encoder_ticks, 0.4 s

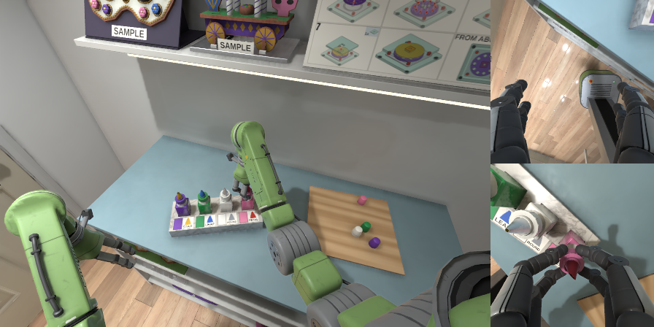R joints -11 20 40 58 106 163 167, 579 -104 134, -1 0 -100, 64 -77 0, 10, tips 19 -13 146, 18 12 146, -18 15 146, -18 -15 146. L joints 24 -38 93 63 74 -164 141, 396 334 150, 0 0 -100, 0 -100 0, 126, tips 18 74 147, 18 -74 147, -18 -74 147, -18 74 147. Torso joints 773. Base. Head -10 45. Camera 114 -13 752, 70 -12 -71, -17 -99 0
1927,2273,2503,2705,3258,3905,3954,10,19,-13,146,18,12,146,-18,15,146,-18,-15,146,2315,1617,3107,2765,2896,180,3652,126,18,74,147,18,-74,147,-18,-74,147,-18,74,147,773,0,0,2048,1935,2559

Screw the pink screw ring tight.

1926,2272,2505,2705,3258,3905,3952,24,18,-23,147,18,22,147,-18,22,147,-18,-22,146,2315,1617,3107,2765,2896,180,3652,126,18,74,147,18,-74,147,-18,-74,147,-18,74,147,773,0,0,2048,1935,2559
